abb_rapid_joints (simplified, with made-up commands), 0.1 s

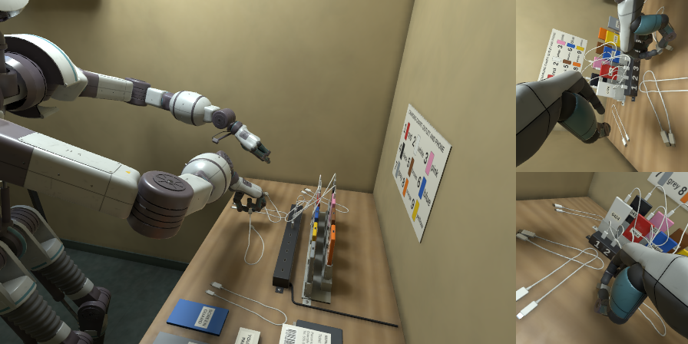R joints 79 7 -96 83 29 -76 96, 689 201 53, 1 5 -100, 99 -11 0, 2, tips 24 42 133, 27 73 135, 9 56 78. L joints 59 68 -60 98 78 -21 -51, 766 396 200, 63 15 -76, -42 89 -17, 10, tips 22 -36 153, 24 -79 154, 9 -54 93. Torso joints 542. Base. Camera 611 -797 718, 9 89 -44, 100 -10 2
T_ROB_R: MoveAbsJ [78.7,7.2,-96.3,83.3,28.8,-76.2,95.6], v10, fine, tool0;
T_ROB_R: g_MoveTo 2.0;
T_ROB_R: Set_thumb [24.3,42.0,132.7];
T_ROB_R: Set_index [27.1,73.1,135.3];
T_ROB_R: Set_middle [8.6,55.8,78.4];
T_ROB_L: MoveAbsJ [59.4,67.9,-60.5,97.9,77.6,-21.1,-51.3], v10, fine, tool0;
T_ROB_L: g_MoveTo 9.9;
T_ROB_L: Set_thumb [21.5,-36.4,152.7];
T_ROB_L: Set_index [23.6,-79.3,154.4];
T_ROB_L: Set_middle [8.7,-54.3,92.9];
Set_torso [541.8];
Set_base [0.0,0.0,0.0];

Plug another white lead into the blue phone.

T_ROB_R: MoveAbsJ [79.2,12.9,-92.1,92.5,28.0,-76.9,101.7], v400, fine, tool0;
T_ROB_R: g_MoveTo 0.6;
T_ROB_R: Set_thumb [25.2,48.3,130.4];
T_ROB_R: Set_index [28.2,66.5,132.3];
T_ROB_R: Set_middle [8.6,55.8,78.3];
T_ROB_L: MoveAbsJ [59.4,67.9,-60.5,97.9,77.3,-21.2,-51.1], v10, fine, tool0;
T_ROB_L: Set_thumb [21.6,-36.2,152.7];
T_ROB_L: Set_index [23.6,-79.5,154.4];
T_ROB_L: Set_middle [8.6,-54.3,92.3];
Set_base [0.0,-0.1,0.0];
